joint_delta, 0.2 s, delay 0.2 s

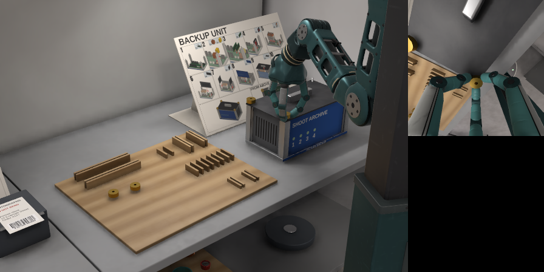R joints -9 0 113 15 -76 159, 424 81 144, -1 0 -100, -86 -51 1, 22, tips 0 -19 151, 17 10 151, -17 10 152. Torso joints 812. Base. Camera -926 557 816, 87 -17 -46, -19 -98 -1

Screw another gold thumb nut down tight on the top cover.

R558548442711333126503t500496501i503501501m499500501
